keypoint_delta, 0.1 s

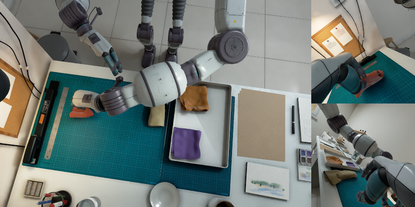R -170 895 437, 30 87 -40, 52 -50 -69, 50, tips 21 23 153, 30 93 155, 6 93 155. L -289 957 285, -21 98 3, 97 21 -15, 0, tips 21 -49 151, 30 -70 154, 6 -69 154. Base. Camera 1038, 1 96 29, 100 -1 0

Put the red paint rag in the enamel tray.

R500500500498503503502498496t500500500i500500500m500500500 L504491498493498502493497502t502490497i500510496m500505498 B500500500
